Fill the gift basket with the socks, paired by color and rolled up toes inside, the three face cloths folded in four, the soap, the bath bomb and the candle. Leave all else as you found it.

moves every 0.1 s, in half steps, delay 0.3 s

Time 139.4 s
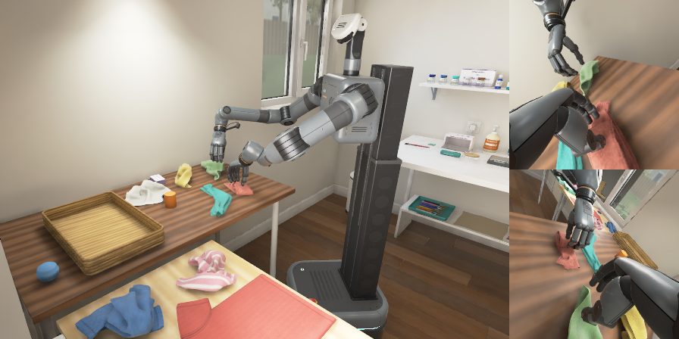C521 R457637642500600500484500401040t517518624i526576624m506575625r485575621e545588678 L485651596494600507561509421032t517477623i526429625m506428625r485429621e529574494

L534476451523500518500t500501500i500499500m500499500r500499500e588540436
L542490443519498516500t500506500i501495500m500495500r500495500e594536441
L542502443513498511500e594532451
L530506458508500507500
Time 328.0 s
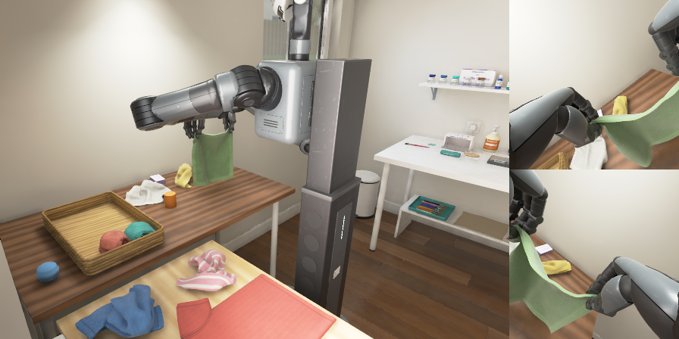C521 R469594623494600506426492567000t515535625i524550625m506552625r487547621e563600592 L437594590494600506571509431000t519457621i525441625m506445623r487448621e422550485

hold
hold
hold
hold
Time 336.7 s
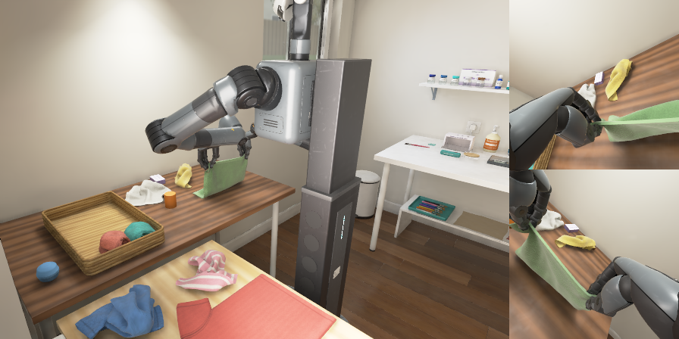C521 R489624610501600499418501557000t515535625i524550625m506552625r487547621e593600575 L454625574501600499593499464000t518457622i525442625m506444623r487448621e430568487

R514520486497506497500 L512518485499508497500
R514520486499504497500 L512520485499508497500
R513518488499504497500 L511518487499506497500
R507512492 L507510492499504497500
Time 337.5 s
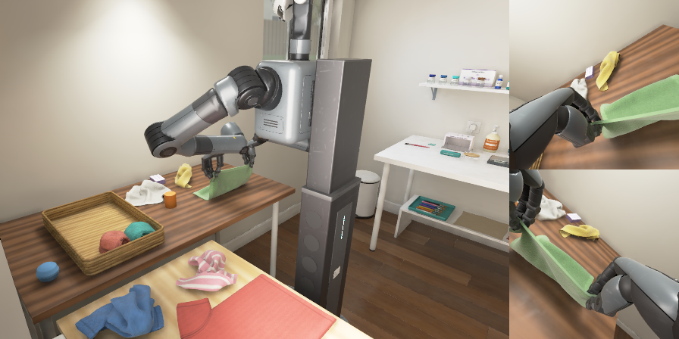C521 R494632605504600497421505562000t515535625i524550625m506552625r487547621e597598569 L459632569504600498590495456000t518457622i525442625m506444623r487448621e431569483

hold
R507498494 L507498492
R513496488500502500500 L514496486500502500500
R517494485 L515494484500504500500e496494494
R517494485 L515492484
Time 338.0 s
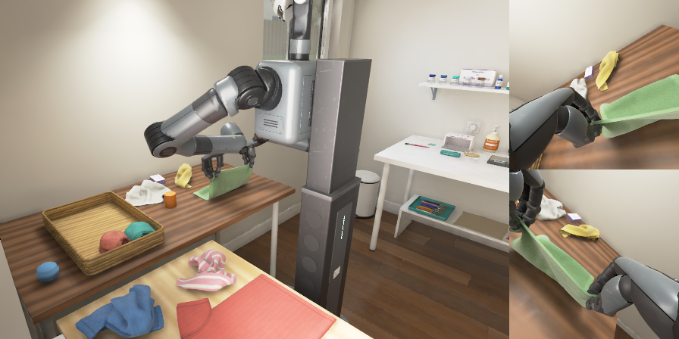C521 R494632605504600497421505562000t515535625i524550625m506552625r487547621e597598568 L459632568505600498590495456000t518457622i525442625m506444623r487448621e431569482

R515496484500502500500 L517494485500502500500
R515496484 L517496485500504500500
R520500482498502499500 L518500481
R523504481 L521504478500504500500
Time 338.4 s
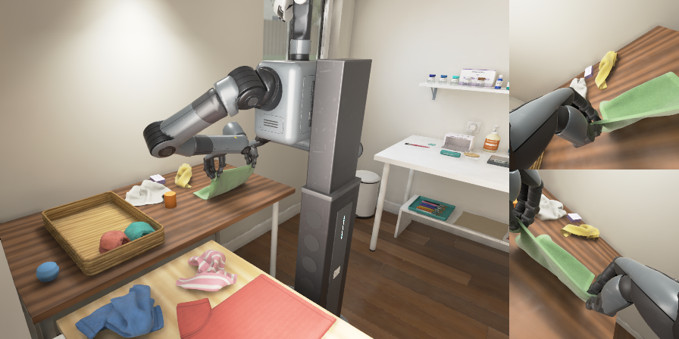C521 R498631601504600497422505562000t515535625i524550625m506552625r487547621e601597565 L462630565505600498589495454000t518457622i525442625m506444623r487448621e430569481

R523508479501502498500 L522506476500506500500
R521506480 L521506480
R511504487500502500500 L513504488
R504502495
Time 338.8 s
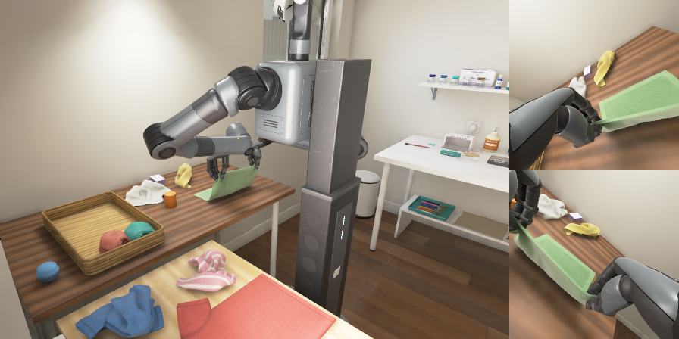C521 R501631598504600496423506563000t515535625i524550625m506552625r487547621e604595563 L466630562505600497588495452000t518457622i525442625m506444623r487448621e431569479

L500500500
hold
hold
hold
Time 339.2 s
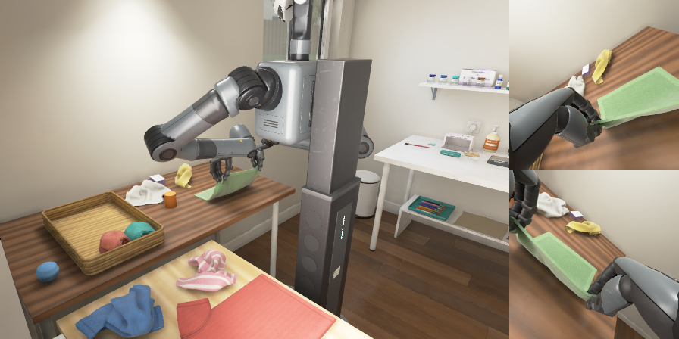C521 R504632595504600496424505564000t515535625i524550625m506552625r487547621e607593560 L469631559504600498587495451000t518457622i525442625m506444623r487448621e432570477

hold
hold
hold
R490500509497500497500 L490500509498504495500e490486503
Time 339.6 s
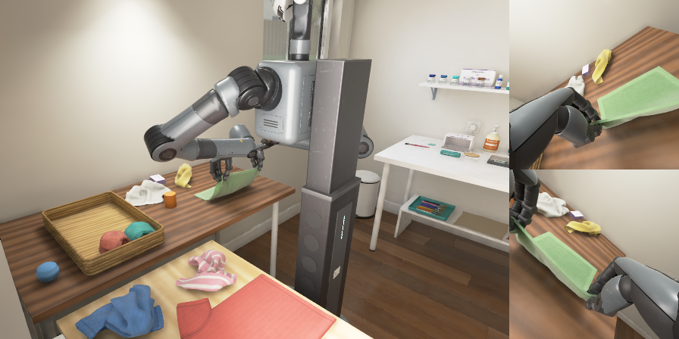C521 R504632595504600496424506564000t515535625i524550625m506552625r487547621e607593560 L469631559505600497587495451000t518457622i525442625m506444623r487448621e432570477

R479500520494500493500 L477502519495506491500e487478506
R473500526493500491500t504525491 L473502524495504491500e487480506
R473500526493500491500 L473502524495504490500
R474500522492500493500 L474500522495506490500
R476500523494500493500 L474500522495506491500
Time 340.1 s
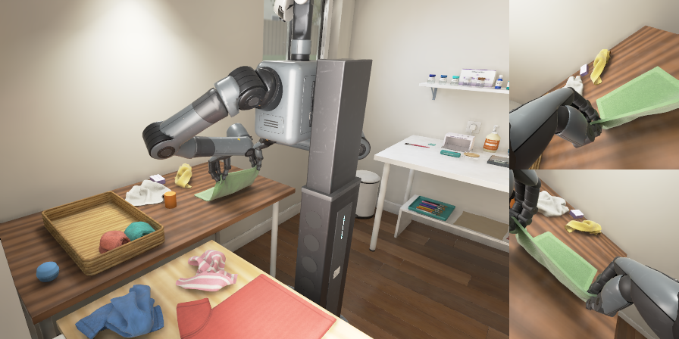C521 R501632598507600494424510564000t515535625i524550625m506552625r487547621e601597564 L466631561508600495585490449000t518457622i525442625m506445623r487448621e430567479

R475504525495502491500 L475506525493504491500
R472512528493502491500 L474512526494504489500
R470516527491500490500 L472516528494504489500
R470516527491500490500 L470516527493504491500
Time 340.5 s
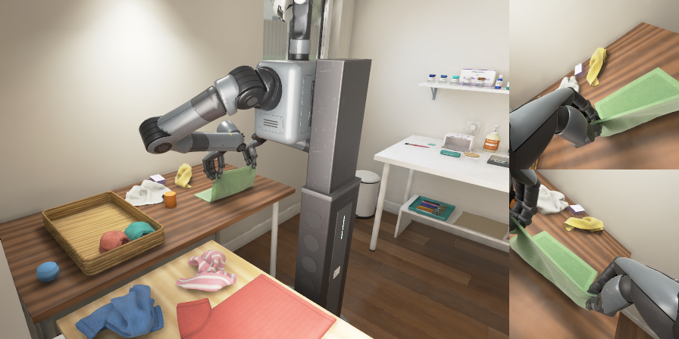C521 R496632603513598488425518564000t515535625i524550625m506551625r487547621e590601569 L460632566515598490582482446000t518457622i525442625m506445623r487448621e428564480

R471516525493500491500 L471514525493504491500
R473516526493500491500 L473514526495504490500
R475520525493500491500 L476520523495504490500e496494520
R476526523494500493500 L477526521495504491500
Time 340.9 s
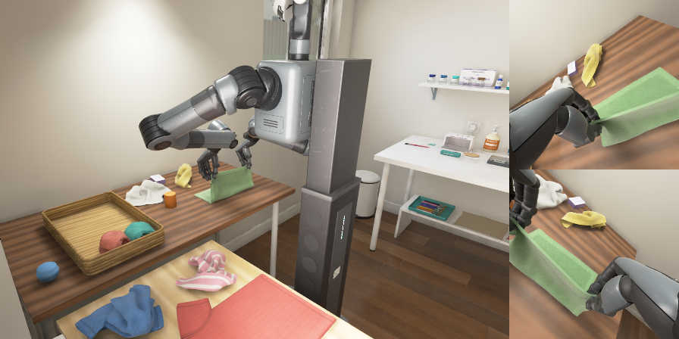C521 R490635608521596482427527563000t515535625i524550625m506551625r487547621e579603575 L455636572522596484579473445000t518458622i525442625m506445623r487448621e427563484

R477528521494500493500 L477528521494504493500
R477528521494500493500e474494539 L479528522495504491500
R479528520494500493500e478490549 L477528519495504491500
R480528522492502493500e476490540 L479528520495502491500
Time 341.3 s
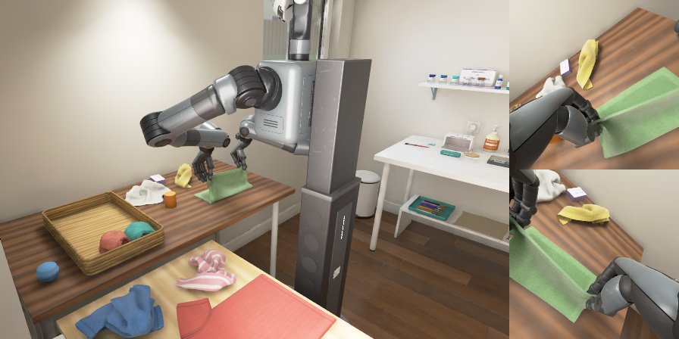C521 R485639613526594477429535561000t515535625i524550625m506551625r487547621e573603579 L450640576528594480575465444000t518458622i525442625m506445623r487448621e427562488

R481530521492502493500 L480530518494502493500
R481532516494500493500 L483532515494502493500
R482532512496500494500 L484532513494502493500
R486528514496500494500 L486528514494502493500
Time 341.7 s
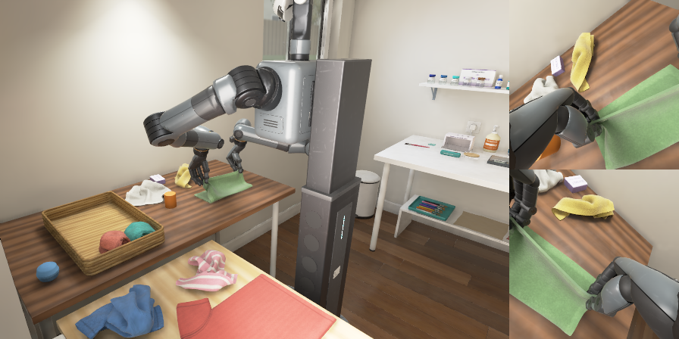C521 R480646617532591472431542560000t515535625i524550625m506551625r487547621e567602587 L445646580533591475571458444000t518458622i525442625m506445623r487448621e428564493

R493518508 L492518510497502497500
hold
R501500498500500500500
R501498498
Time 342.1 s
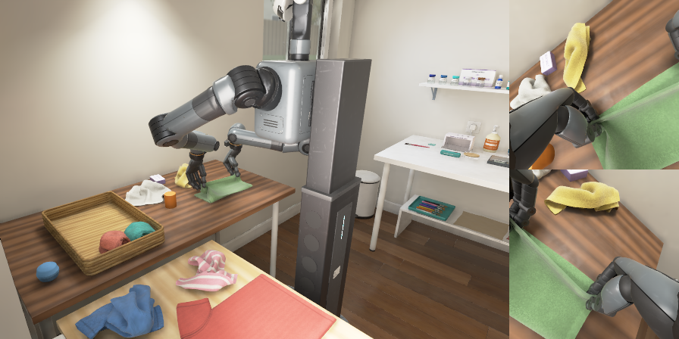C521 R477652620536588468434548558000t515535625i524550625m506551625r487547621e560600591 L442653583538587470568452445000t518458622i525442625m506445623r487448621e430566499

hold
L498500499
hold
L498498499
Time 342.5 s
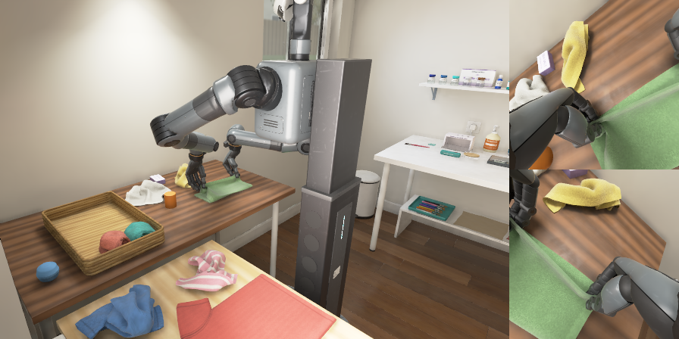C521 R477653621537587468434549557000t515535625i524550625m506551625r487547621e559600591 L442653584538587469568451445000t518458622i525442625m506445623r487448621e430566500

hold
R500500500
hold
hold
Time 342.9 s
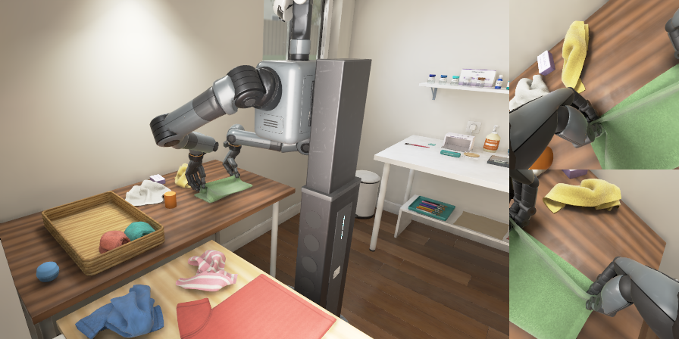C521 R476653621537587468434549558000t515535625i524550625m506551625r487547621e559600591 L442653584538587469568451445000t518458622i525442625m506445623r487448621e430566500

R499502502 L500502500
R497504503 L498506499
R494506504502500501500 L498508499
R493508506 L497508501502500501500
R493508506 L499508502
R494508504499500502500 L500508500
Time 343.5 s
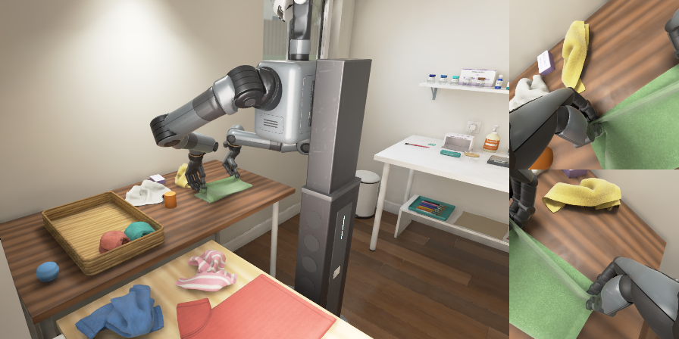C521 R476654621537587468434549558000t515535625i524550625m506551625r487547621e559600591 L441654584538587469568451445000t518458622i525442625m506445623r487448621e430566500

R494508504501500503500 L500506500
R496508505 L499506502501500503500
R496506505 L497506501
R497502503
